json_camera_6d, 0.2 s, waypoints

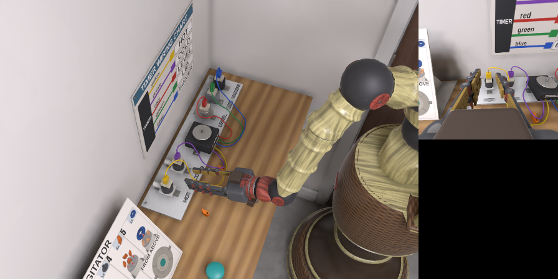R -40 117 1408, -88 -10 46, 37 -76 54, 38. Camera 1385, 0 -57 -82
{"arm": {"position": [-0.040, 0.117, 1.408], "rotation": [-0.295, -0.640, -0.709, 0.365, -0.761, 0.536], "gripper": 0.038}}

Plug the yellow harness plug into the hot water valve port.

{"arm": {"position": [-0.025, 0.094, 1.365], "rotation": [-0.367, -0.644, -0.671, 0.365, -0.763, 0.533], "gripper": 0.038}}
